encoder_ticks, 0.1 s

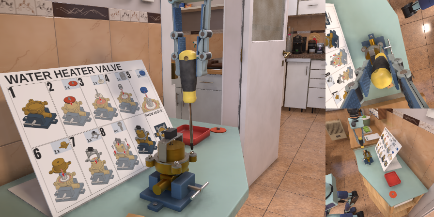R joints -15 11 13 87 -3 82 127, 437 199 1113, 0 0 -100, -99 15 0, 33. Torso joints 284. Base. Camera 239 718 1157, 44 -87 -23, -90 -44 -3
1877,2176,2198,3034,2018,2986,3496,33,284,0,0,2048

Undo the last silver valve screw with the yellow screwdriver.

1865,2177,2186,3042,2020,2979,3615,23,284,0,0,2048
